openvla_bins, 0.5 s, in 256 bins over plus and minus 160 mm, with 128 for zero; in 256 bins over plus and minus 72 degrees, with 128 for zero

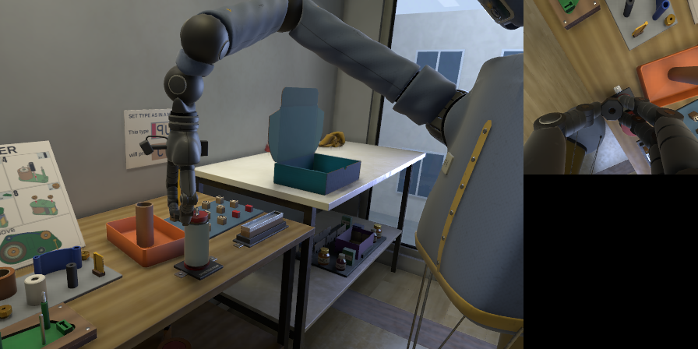R -168 80 772, -6 97 24, -38 -24 89, 25, tips 0 -25 175, 15 24 178, -15 23 177. Camera 438, 5 -97 -25

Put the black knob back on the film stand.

144 100 165 129 118 125 17 128 128 128 128 128 128 128 128 128
